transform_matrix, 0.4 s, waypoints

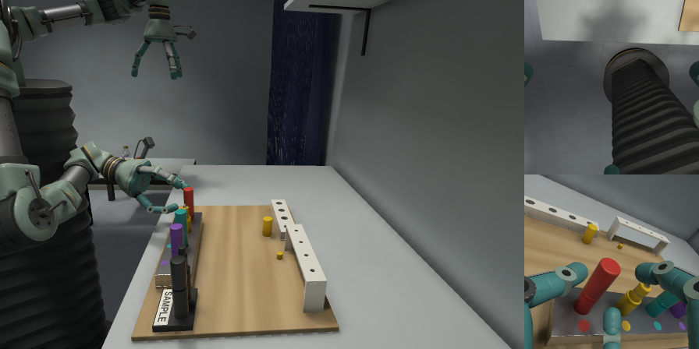R 344 -356 108, 61 -76 -22, -79 -62 -2, 49, tips 0 -33 147, 28 17 147, -28 17 146. L 452 -25 360, 0 0 -100, 0 -100 0, 142, tips 0 82 147, 71 -41 147, -71 -41 147. Base. Camera 76 -1011 400, 58 74 -33, 79 -61 4
right matrix: 0.125 -0.785 0.606 0.344 -0.188 -0.619 -0.763 -0.356 0.974 -0.019 -0.225 0.108; gripper: 0.049; thumb: 0.000 -0.033 0.147; index: 0.028 0.017 0.147; middle: -0.028 0.017 0.146
left matrix: 1.000 0.002 -0.003 0.452 0.002 -1.000 0.001 -0.025 -0.003 -0.001 -1.000 0.360; gripper: 0.142; thumb: 0.000 0.082 0.147; index: 0.071 -0.041 0.147; middle: -0.071 -0.041 0.147
base: 0.000 0.000 0.000

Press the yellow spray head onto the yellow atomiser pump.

right matrix: 0.129 -0.786 0.605 0.382 -0.246 -0.617 -0.748 -0.376 0.961 -0.052 -0.273 0.180; gripper: 0.050; thumb: 0.000 -0.033 0.146; index: 0.028 0.016 0.146; middle: -0.028 0.016 0.146
left matrix: 1.000 0.002 -0.003 0.452 0.002 -1.000 0.000 -0.025 -0.003 0.000 -1.000 0.361
